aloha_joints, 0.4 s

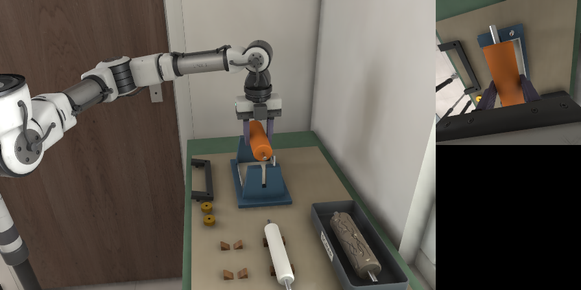R joints -61 91 83 91 -90 -97 73, 776 150 149, 1 0 -100, 97 -23 1, 47. Torso joints 637. Base. Camera 463 -614 583, 22 85 -48, 96 -28 -5
[-1.059, 1.586, 1.445, 1.580, -1.577, -1.689, 1.276, 0.43, 0.637, 0.000, 0.000, 0.000]

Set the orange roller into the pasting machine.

[-1.060, 1.570, 1.455, 1.585, -1.561, -1.679, 1.274, 0.34, 0.637, 0.000, 0.000, 0.000]
